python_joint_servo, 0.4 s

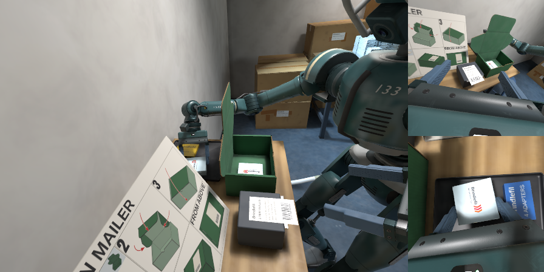R joints 54 34 -38 72 -100 87 -57, 577 -205 825, 11 53 -84, 98 -20 0, 86. L joints 12 35 35 137 -80 90 -14, 354 237 1047, 53 -79 -31, -83 -56 1, 110. Torso joints 303. Base. Camera 609 452 1334, -10 -85 -52, -98 18 -11
right.servo_j([0.942, 0.600, -0.671, 1.254, -1.749, 1.521, -0.994])
right.gripper.move(0.086)
left.servo_j([0.207, 0.615, 0.610, 2.391, -1.394, 1.578, -0.246])
left.gripper.move(0.110)
torso.move(0.303)
base.move(0.000, 0.000, 0.000)

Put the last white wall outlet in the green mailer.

right.servo_j([0.961, 0.612, -0.663, 1.280, -1.736, 1.543, -0.971])
right.gripper.move(0.083)
